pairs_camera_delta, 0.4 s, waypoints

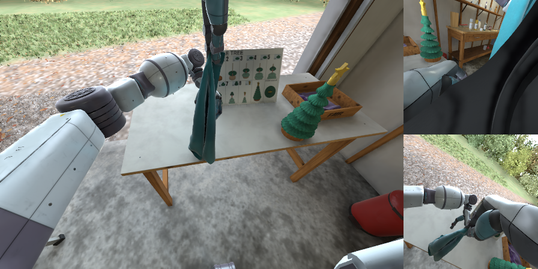R 29 -191 326, 0 63 77, -18 -76 62, 0, tips 19 50 154, 30 60 154, 5 64 154. L 13 -79 630, -23 95 21, -94 -27 22, 30, tips 21 -33 153, 30 -83 154, 5 -84 154. Base. Head -10 50. Camera 564, 0 -64 -77

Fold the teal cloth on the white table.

R: position x=+0 y=+0 z=+0 rotation rx=-0.1 ry=-0.3 rz=-0.2 thumb thumb_x=+7 thumb_y=+38 thumb_z=-18 index index_x=-2 index_y=-22 index_z=-11 middle middle_x=+2 middle_y=-12 middle_z=-6 | L: position x=-10 y=+19 z=-16 rotation rx=-0.1 ry=+0.0 rz=-0.1 grip=-1 thumb thumb_x=+0 thumb_y=+0 thumb_z=+0 index index_x=+0 index_y=+0 index_z=+0 middle middle_x=+0 middle_y=+0 middle_z=+0 | base forward=+0 left=+0 turn_left=+0.0 | head pan=+0.1 tilt=+0.0
